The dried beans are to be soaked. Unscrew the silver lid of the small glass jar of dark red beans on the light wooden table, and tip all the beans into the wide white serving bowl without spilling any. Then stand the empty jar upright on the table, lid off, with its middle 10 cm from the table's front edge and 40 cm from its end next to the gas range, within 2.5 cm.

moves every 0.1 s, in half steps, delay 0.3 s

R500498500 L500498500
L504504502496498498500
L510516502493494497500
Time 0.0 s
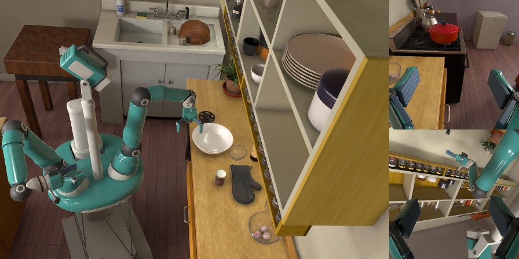C544 R410791482581508558444538574096e337772514 L523797557503515401400500497096e462767580

L523538504486486492500
L534560507479478488500
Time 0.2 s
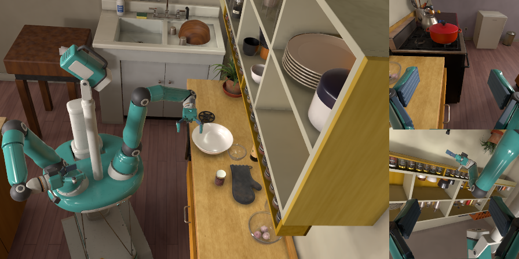C544 R410791482581508558444538574096e337772514 L523798557503515401400500497096e462767580

L546578510475470487500
L554594511475462487500
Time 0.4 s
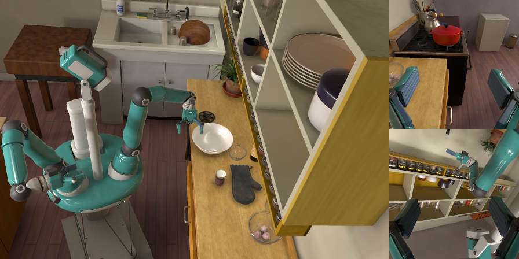C544 R410791482581508558444538574096e337772514 L525800558507511401400502493096e463767581

L559602511478456490500
L559604511484454497500
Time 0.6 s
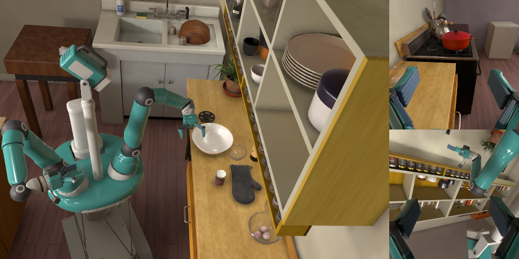C544 R410791482581508558444538574096e337772514 L531811559520498402402507480096e470769585

L558606513494452504500
L558608513502452510500
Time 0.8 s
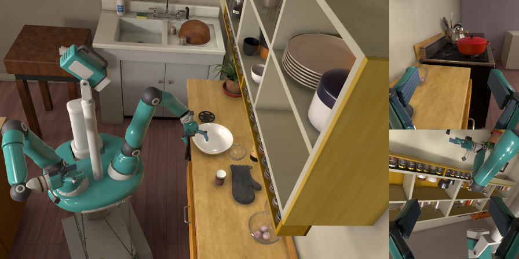C544 R410791482581508558444538574096e337772514 L535819560532490406406508467096e474771587

L558608513510454518500
L558608513515456525500
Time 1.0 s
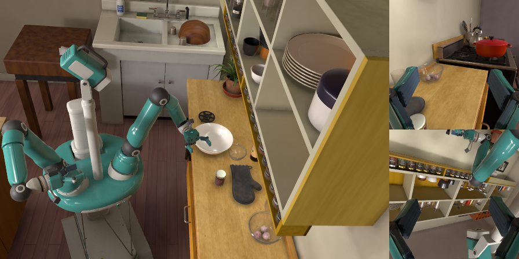C544 R410791482581508558444538574096e337772514 L542831561548485414413506451096e483775593

L551600512519462526500
L545586512521470527500
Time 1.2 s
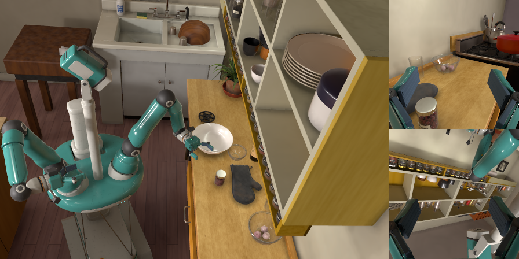C544 R410791482581508558444538574096e337772514 L549844563564489424423503436096e491780597

L535564509516478523500
L522540505512486517500
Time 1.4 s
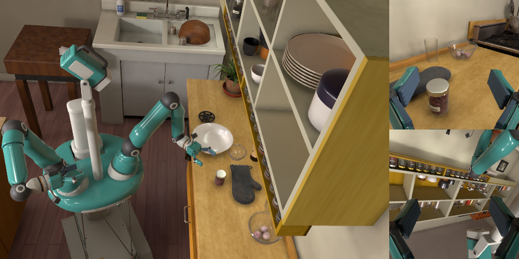C544 R410791482581508558444538574096e337772514 L555856564576500434434500424096e497784598

L512520503
L504504502503498503500
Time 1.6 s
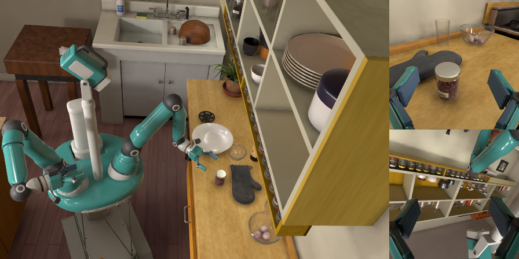C544 R410791482581508558444538574096e337772514 L560865565581512443442500418096e500787597

hold
hold
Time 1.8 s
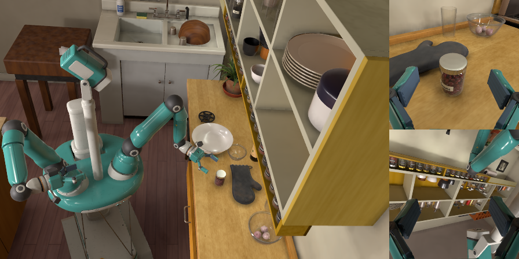C544 R410791482581508558444538574096e337772514 L562870566583518447446500416096e502788597

hold
hold
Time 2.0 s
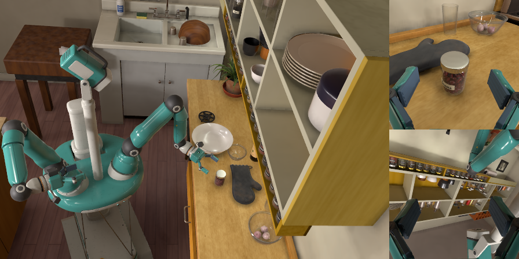C544 R410791482581508558444538574096e337772514 L562870566583519447446500416096e502788596

L500496500
L500494500
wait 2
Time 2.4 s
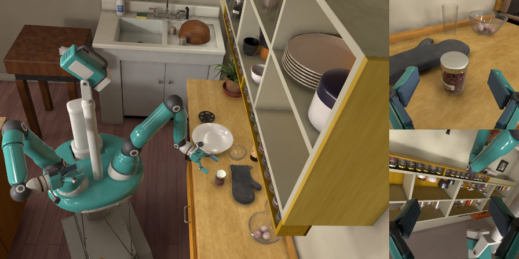C544 R410791482581508558444538574096e337772514 L562870566583519447446500416096e501787596

hold
L505506498
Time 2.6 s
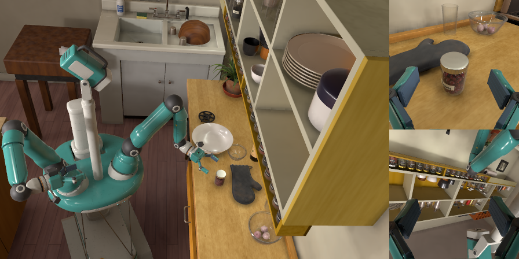C544 R410791482581508558444538574096e337772514 L562869566583519447446500416096e501787596

L510514493
L519528487
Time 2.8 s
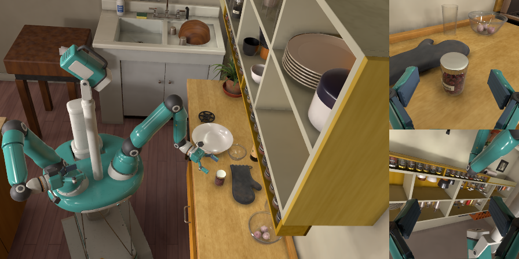C544 R410791482581508558444538574096e337772514 L562869566583519447446500416096e501787596

L528538482
L534546478
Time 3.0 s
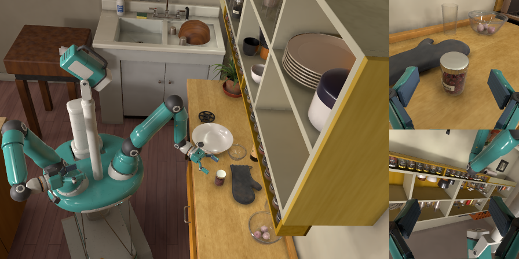C544 R410791482581508558444538574096e337772514 L562870565583519447446500416096e502788596

L537546477501500498486
L531538479
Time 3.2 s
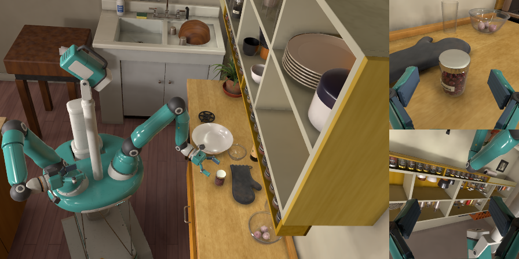C544 R410791482581508558444538574096e337772514 L565874563583519447446500416096e505790596

L523526484500498500460
L515514491500498500460
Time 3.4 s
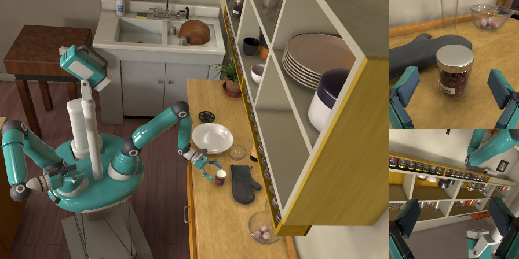C544 R410791482581508558444538574096e337772514 L569880561583519447446500416096e510796596

L510506493500500500460
L503502497500500500460
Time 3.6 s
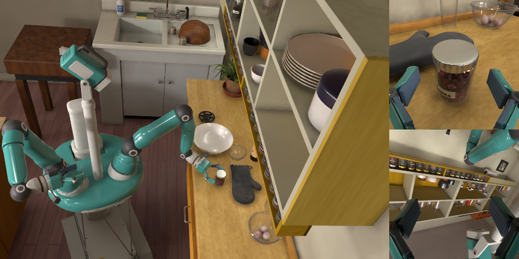C544 R411791482581508558444538574096e337772514 L573884559583519447446500416091e515801595

L500500500500500500460
L499500502500500500490
